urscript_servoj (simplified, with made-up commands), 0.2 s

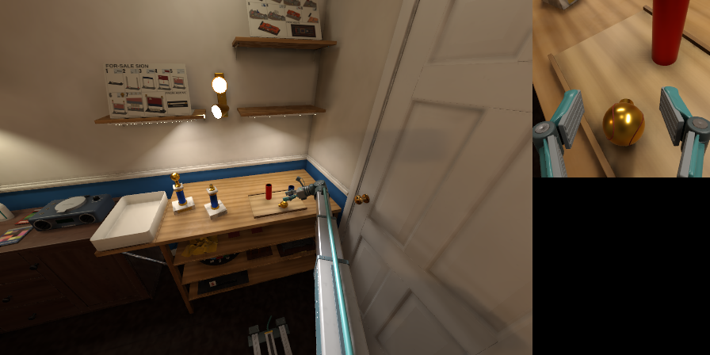R joints 26 86 202 202 64 -87 94, 917 -200 98, 41 80 -44, 86 -51 -11, 70. Torso joints 618. Camera 43 148 783, 84 -21 -50, -24 -97 0
servoj([0.4577, 1.5022, 0.202, 0.202, 1.1140, -1.5206, 1.6417])
rq_move(69)
set_torso([0.618])

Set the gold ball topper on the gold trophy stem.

servoj([0.4617, 1.4946, 0.203, 0.203, 1.1182, -1.5208, 1.6316])
